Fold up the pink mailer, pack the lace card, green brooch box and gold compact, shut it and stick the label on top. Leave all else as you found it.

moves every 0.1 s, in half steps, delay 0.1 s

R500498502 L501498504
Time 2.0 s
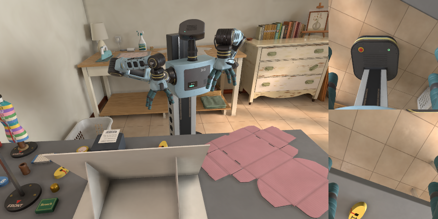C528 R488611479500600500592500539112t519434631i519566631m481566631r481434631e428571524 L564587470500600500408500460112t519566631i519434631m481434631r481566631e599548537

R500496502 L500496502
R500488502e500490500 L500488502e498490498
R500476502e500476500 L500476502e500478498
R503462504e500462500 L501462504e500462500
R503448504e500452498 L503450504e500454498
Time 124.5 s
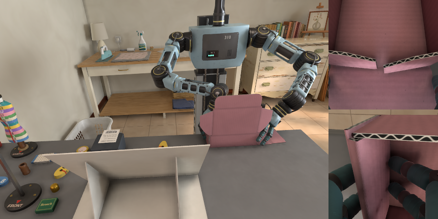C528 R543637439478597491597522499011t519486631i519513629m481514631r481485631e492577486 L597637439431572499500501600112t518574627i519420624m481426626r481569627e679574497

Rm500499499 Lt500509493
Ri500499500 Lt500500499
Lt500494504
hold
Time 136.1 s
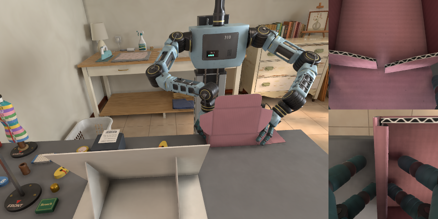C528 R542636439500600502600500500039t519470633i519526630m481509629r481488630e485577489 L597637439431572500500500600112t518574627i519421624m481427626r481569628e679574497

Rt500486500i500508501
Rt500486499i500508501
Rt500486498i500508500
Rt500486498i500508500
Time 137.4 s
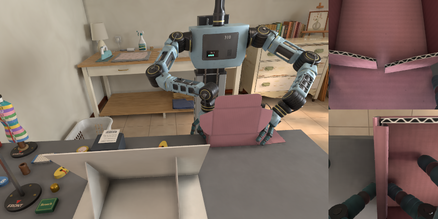C528 R542636439500600502600500500101t519431628i519549631m481509629r481488630e485577489 L597637439431572500500500600112t518574627i519421624m481427626r481569628e679574497

Rt500492496i500508498
Rt500493497i500508498
Rt500494497i500508498
Ri500508498
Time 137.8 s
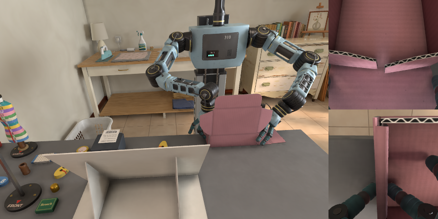C528 R542636439500600502600500500112t519422624i519556630m481509629r481488630e485577489 L597637439431572500500500600112t518574627i519421624m481427626r481569628e679574497

Rt500495497
hold
hold
Rt500503503i500497502
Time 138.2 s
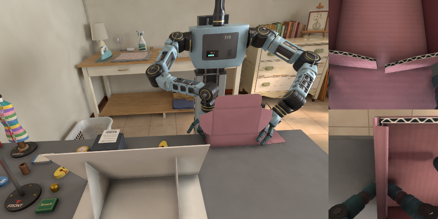C528 R542636439500600502600500500112t519416621i519563628m481509629r481488630e485577489 L597637439431572500500500600112t518574627i519421624m481427626r481569628e679574497

Rt500497498i500499501
Rt500497498i500504499
Ri500506498
hold
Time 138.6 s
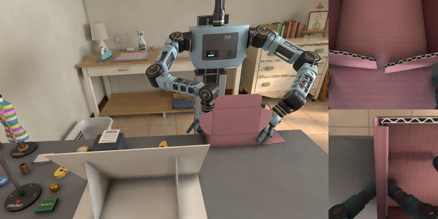C528 R542636439500600502600500500112t519414620i519564628m481509629r481488630e485577489 L597637439431572500500500600112t518574627i519421624m481427626r481569628e679574497

Ri500504499
Ri500503499
Ri500503499
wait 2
Ri500498502
Ri500502500
hold
Ri500504498
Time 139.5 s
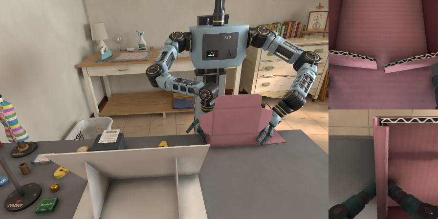C528 R542636439500600502600500500112t519413619i519571627m481509629r481488630e485577489 L597637439431572500500500600112t518574627i519421624m481427626r481569628e679574497

Ri500504498
hold
Ri500503499
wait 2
Rt500495496
Ri500505497
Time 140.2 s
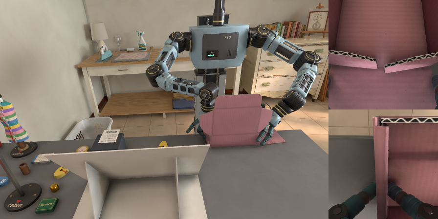C528 R542636439500600502600500500112t519413619i519576625m481509629r481488630e485577489 L597637439431572500500500600112t518574627i519421624m481427626r481569628e679574497

hold
Ri500505497
hold
Ri500502499
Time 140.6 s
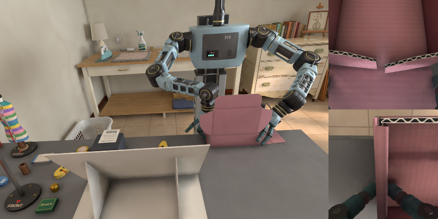C528 R542636439500600502600500500112t519408615i519580622m481509629r481488630e485577489 L597637439431572500500500600112t518574627i519421624m481427626r481569628e679574497

Ri500502499
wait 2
R500500502489500498500
R501502504481498495500
R499502506473498495500
R499504506469500498500
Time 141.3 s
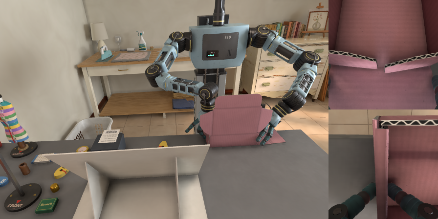C528 R542637439501600496600499500112t519408615i519582621m481509629r481488630e483577491 L597637439431572500500500600112t518574627i519421624m481427626r481569628e679574497

R501504504469500500500
R501504504469500500500
R501504504471500499500
R501504504471500499500
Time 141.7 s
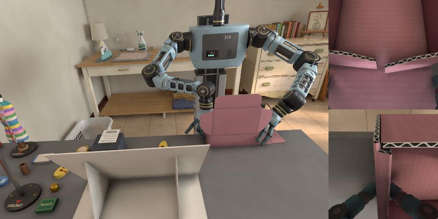C528 R542637439502598481600498501112t519408615i519582621m481509629r481488630e479578494 L597637439431572500500500600112t518574627i519421624m481427626r481569628e679574497

R501504504476500500500
R500502502480500500500
R500502502486500501500
hold
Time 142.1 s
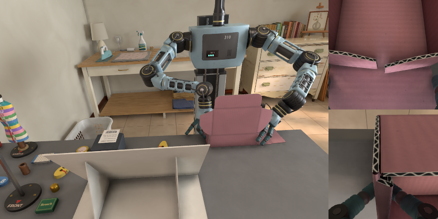C528 R542638439502595467600498501112t519408615i519582621m481509629r481488630e476579497 L597637439431572500500500600112t518574627i519421624m481427626r481569628e679574497

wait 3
Ri500499502r500508497
Ri500502499
Ri500503499
Ri500505497
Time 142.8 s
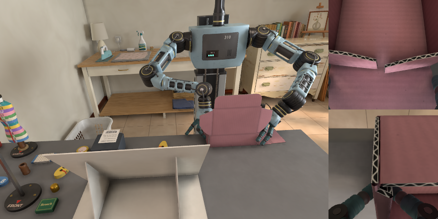C528 R542638439502593464600499501112t519408615i519583622m481509629r481488630e476579498 L597637439431572500500500600112t518574627i519421624m481427626r481569628e679574497

Ri500504497
Ri500505497
Ri500504497
hold
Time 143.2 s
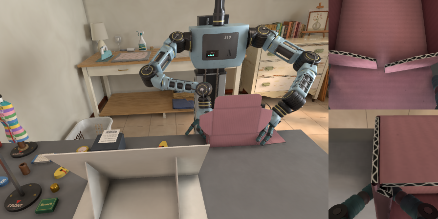C528 R542638439502593464600499501112t519408615i519589618m481509629r481488630e476579498 L597637439431572500500500600112t518574627i519421624m481427626r481569628e679574497

hold
R500500502491498498500
R498502502485498497500
R498504502479498496500
R498506502479498498500
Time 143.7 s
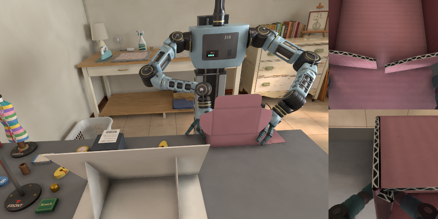C528 R542638439503592461600498501112t519408615i519591617m481509629r481488630e475579499 L597637439431572500500500600112t518574627i519421624m481427626r481569628e679574497

R500506502482500499500
R500506502486500499500
R500506502
hold
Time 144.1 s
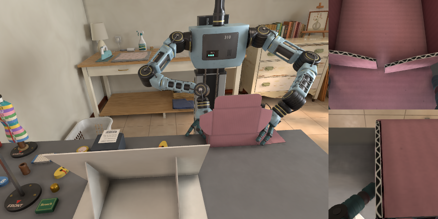C528 R542639439504588452600497502112t519408615i519591617m481509629r481488630e473580501 L597637439431572500500500600112t518574627i519421624m481427626r481569628e679574497

R500504502498500500500
hold
R500502502
hold
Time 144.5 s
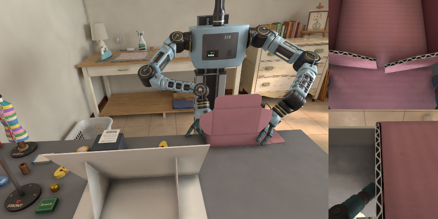C528 R542639439504586450600497502112t519408615i519591617m481509629r481488630e473581502 L597637439431572500500500600112t518574627i519421624m481427626r481569628e679574497

R500504502498500500500
R500506502493500503500
R500506502491502504500e502502500
hold
Ri500502498
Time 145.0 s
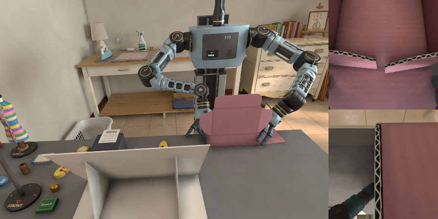C528 R542639439503585447600498502112t519408615i519591617m481509629r481488630e473581502 L597637439431572500500500600112t518574627i519421624m481427626r481569628e679574497

R500504502498500500500
hold
Ri500502498
Ri500502498
R500508502494500501500i500502498
R500514502490500502500
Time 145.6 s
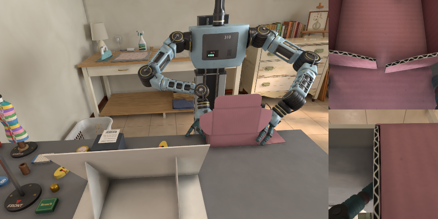C528 R542639439503584446600498501112t519408615i519593614m481509629r481488630e473581502 L597637439431572500500500600112t518574627i519421624m481427626r481569628e679574497

R500518502488500502500
R500520502488500502500
hold
hold
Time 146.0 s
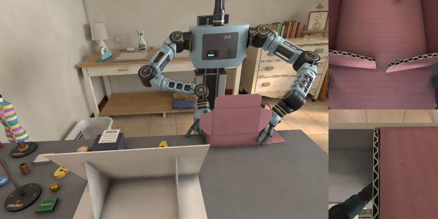C528 R542640439502582442600498501112t519408615i519594613m481509629r481488630e473581503 L597637439431572499500501600112t517576626i519420624m481426625r481569628e679574497

R500518502
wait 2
R500510502502500502500
R498502500513500502500
R500496500522500500500
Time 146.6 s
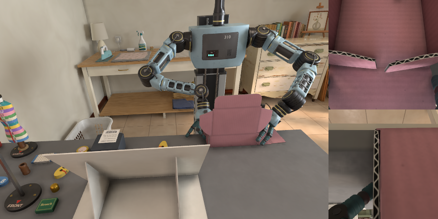C528 R542640439503583444600498502112t519408615i519594613m481509629r481488630e473581503 L597637439431572499500501600112t517576626i519420624m481426625r481569628e679574497

R500492500529500501500i500502498
R500490500535500500500
R500490500535500500500
R500492500526500499500
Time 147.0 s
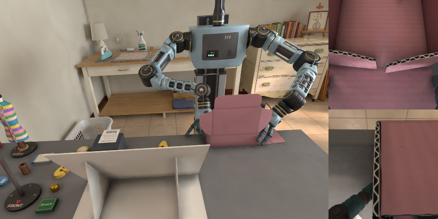C528 R542639439502591458600498501112t519408615i519595612m481509629r481488630e474580500 L597637439431572500500500600112t517575627i519421624m481427626r481569628e679574497

Ri500499500
hold
hold
hold
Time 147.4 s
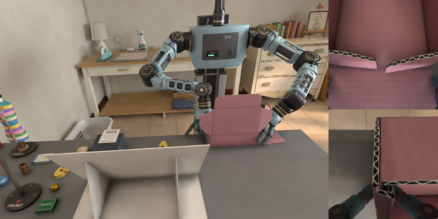C528 R542638439502594466600498501112t519408615i519593614m481509629r481488630e476579498 L597637439431572500500500600112t517575627i519421624m481427626r481569628e679574497

hold
Ri500500501m500503499r500499500
Ri500500501r500499500
Ri500500501m500503499r500501500
Rm500503499r500501500
